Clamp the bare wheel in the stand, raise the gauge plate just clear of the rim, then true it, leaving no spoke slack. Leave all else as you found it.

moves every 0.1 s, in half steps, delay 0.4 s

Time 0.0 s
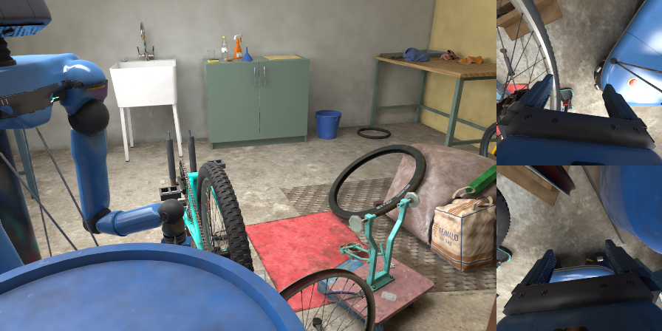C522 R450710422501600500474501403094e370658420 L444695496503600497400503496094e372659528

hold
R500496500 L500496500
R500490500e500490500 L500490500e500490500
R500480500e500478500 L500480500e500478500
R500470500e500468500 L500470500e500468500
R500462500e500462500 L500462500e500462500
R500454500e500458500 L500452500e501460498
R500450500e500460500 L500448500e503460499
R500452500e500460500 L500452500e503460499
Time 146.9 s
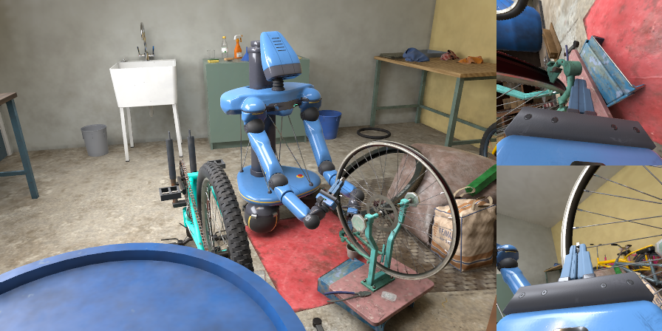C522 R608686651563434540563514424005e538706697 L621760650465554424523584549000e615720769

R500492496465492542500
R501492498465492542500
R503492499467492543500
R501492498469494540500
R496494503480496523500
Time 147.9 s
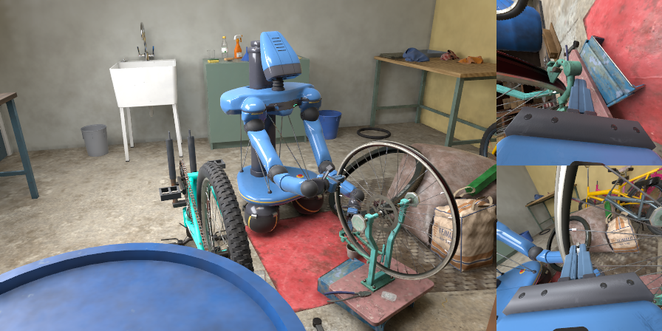C522 R607681651575512565563514424005e536692686 L621760650465554424523584549000e615720769

R500512500527506467500
R500512500528506465500
R502510501528506465500
R502510501528506465500
R503512502528506465500
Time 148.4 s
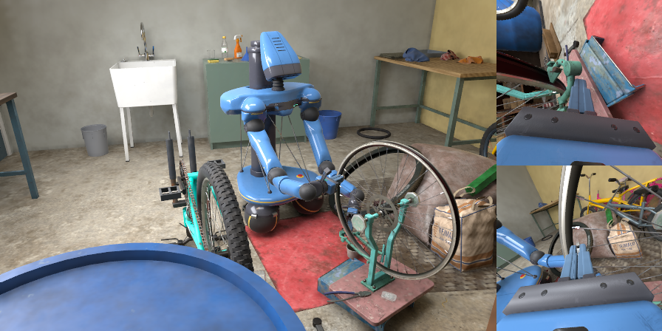C522 R607682652577494563564514424005e534698689 L621760650465554424523584549000e615720769

R503512502528506465500
R503510502528506465500
R504510500526506469500
R504508497517504482500
R504506493506502494500
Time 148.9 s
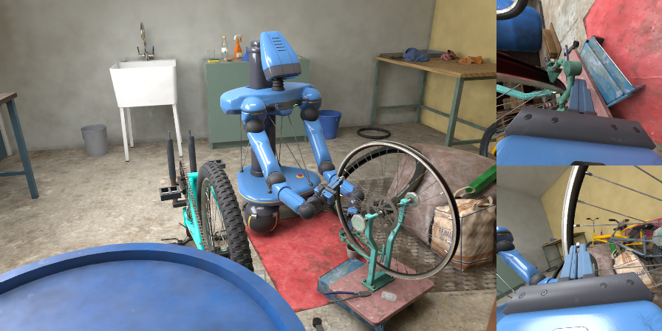C522 R607684652572453552564514424005e535706696 L621760650465554424523584549000e615720769

R503504490
R503504490498500503500
R500500491486498517500
R499496493473494533500
R498492495466492541500
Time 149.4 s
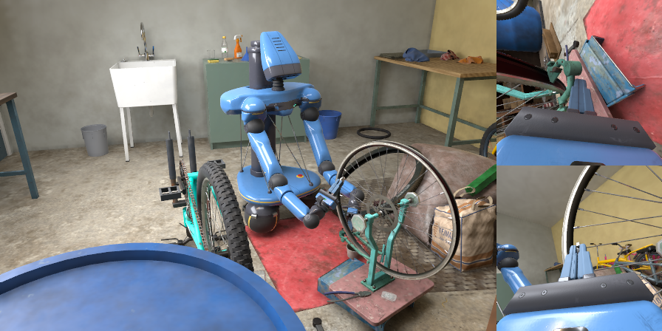C522 R608686652563434541564514424005e538707698 L621760650465554424523584549000e615720769

R498492495465492542500
R500492496467492543500
R502492497467492543500
R504492497465494542500
R503492499467494539500
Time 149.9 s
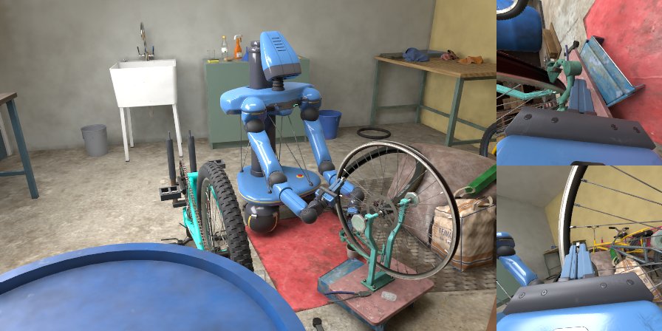C522 R608684650574462555564514424005e535700691 L621760650465554424523584549000e615720769

R495496504480496523500
R493500508
R498502508
R503502506504498497500
R503504502513502484500
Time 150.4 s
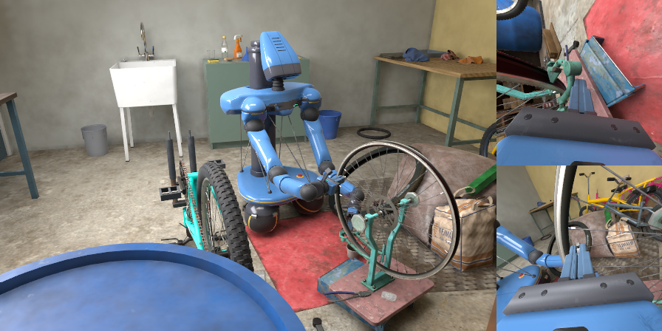C522 R608681650576510565563514424005e536691686 L621760650465554424523584549000e615720769

R500510500523504471500
R500512500527506467500
R500510500528506465500
R502510501528506465500
R502510501528506465500
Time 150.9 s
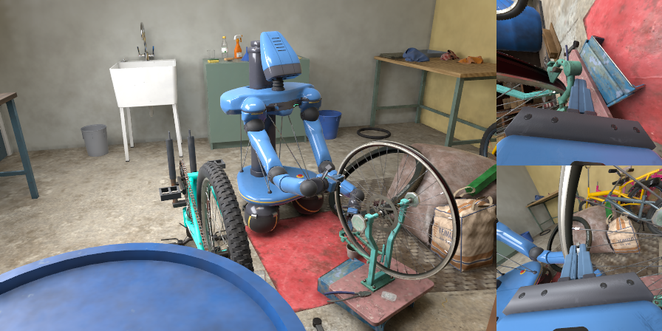C522 R607682652577502564563514424005e535696688 L621760650465554424523584549000e615720769

R503510502528506465500
R503512502528506465500
R503512502528506465500
R503510502526506469500
R504508500515504481500
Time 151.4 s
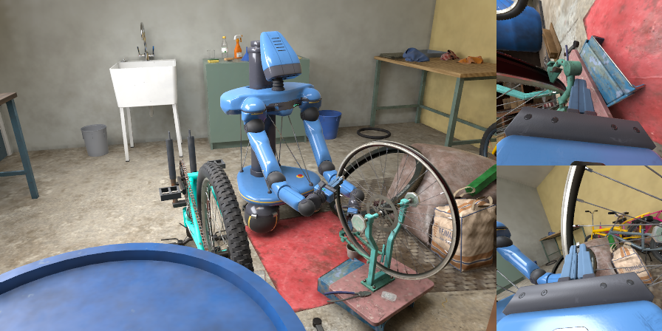C522 R607684652574461555563514424005e534705694 L621760650465554424523584549000e615720769

R503504499506502494500
R503502499
hold
hold
hold
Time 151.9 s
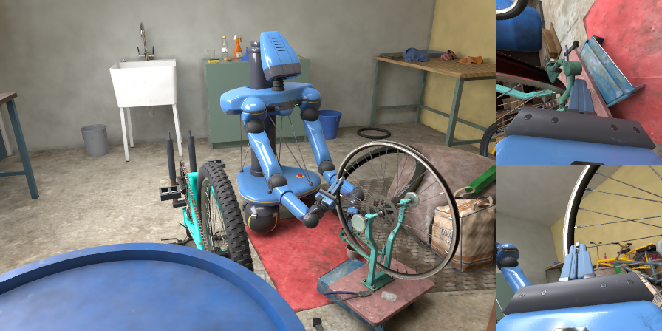C522 R607686653563434541564514424005e537709699 L621760650465554424523584549000e615720769

hold
R502504497
R502504492
R504504489
R504504489498500503500
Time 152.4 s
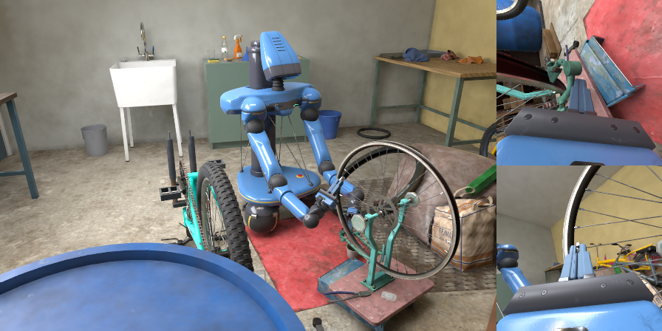C522 R607686653563434540563514424005e537709699 L621760650465554424523584549000e615720769

R502500492486496517500
R499494493473494533500
R498490495466494541500
R498492495465492542500
R500494496467492543500
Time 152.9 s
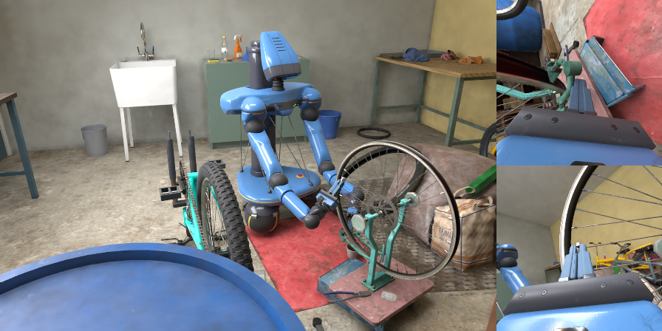C522 R608686651566440544564514424005e537705696 L621760650465554424523584549000e615720769

R501492498468492542500
R503492499466492541500
R501492498467494539500
R496494503480496523500
R493498508
